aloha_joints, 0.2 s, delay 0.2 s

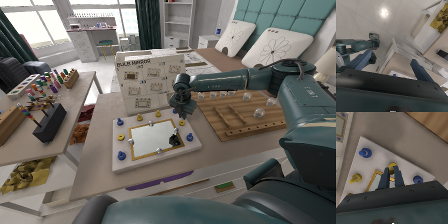R joints 90 55 -104 102 -106 79 109, 484 -305 887, 14 -17 -98, -85 -53 -2, 13. L joints 135 80 -110 128 111 -103 144, 311 322 1086, 1 0 -100, 100 7 1, 110. Torso joints 393. Base. Head -26 42. Camera 104 -37 1328, 67 -33 -67, -44 -90 0
[2.352, 1.390, -1.928, 2.235, 1.933, -1.804, 2.506, 1.00, 1.570, 0.954, -1.819, 1.780, -1.848, 1.371, 1.898, 0.12, 0.393, 0.000, 0.000, 0.000, -0.456, 0.733]

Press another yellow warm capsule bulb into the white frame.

[2.352, 1.390, -1.928, 2.235, 1.933, -1.804, 2.506, 1.00, 1.541, 0.948, -1.827, 1.772, -1.871, 1.344, 1.909, 0.00, 0.393, 0.000, 0.000, 0.000, -0.455, 0.733]
